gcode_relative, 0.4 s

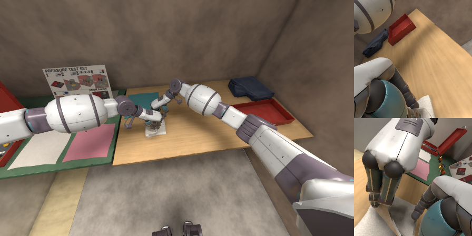R 699 53 71, -9 10 -99, 0 100 10, 22, tips 21 28 153, 22 88 155, 9 54 93. L 611 69 78, 10 -2 -99, -16 99 -4, 0, tips 22 -44 154, 25 -65 155, 9 -56 78. Base. Camera 154 -9 699, 64 -7 -77, -12 -99 0

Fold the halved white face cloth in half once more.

T1 G91 G1 X5.1 Y-0.9 Z5.0 A0.0 B0.0 C0.0 S23.6
T2 G91 G1 X0.1 Y14.4 Z14.0
